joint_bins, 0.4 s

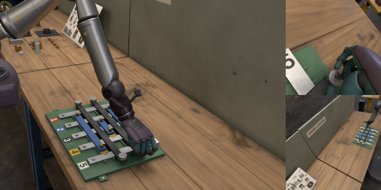R joints 16 58 -23 102 31 -8 11, 466 -339 33, 0 1 -100, 40 -92 -1, 21, tips 17 22 106, 18 72 108, 6 43 73, -10 41 64, -22 40 58. Torso joints 768. Base. Camera -7 -1088 702, 47 76 -45, 86 -51 5

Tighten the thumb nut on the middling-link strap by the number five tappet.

157 122 156 131 93 113 116 56 128 128 128 128 128 128 128 128 128 128 127 129 128 128 128 128 128 128 128
